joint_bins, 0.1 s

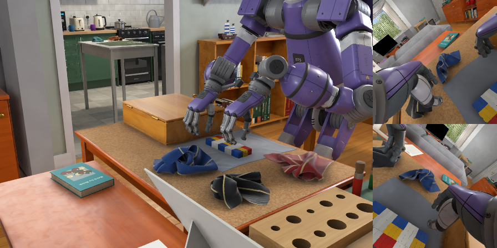R joints 50 18 -49 110 5 -88 48, 479 -26 845, 0 0 -100, 100 7 0, 32, tips 15 24 124, 21 70 125, 4 71 125, -12 72 121. L joints 42 30 -24 116 22 -83 26, 496 163 879, 0 0 -100, -99 14 0, 34, tips 15 -22 124, 21 -72 126, 4 -71 125, -12 -72 121. Torso joints 454. Base. Camera 1189 924 1239, -54 -79 -30, -83 56 -1

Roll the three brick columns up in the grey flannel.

129 128 129 124 129 132 126 90 128 128 128 128 128 128 128 128 128 128 128 128 129 125 125 122 127 133 125 93 128 128 128 128 128 128 128 128 128 128 128 128 128 128 128 128
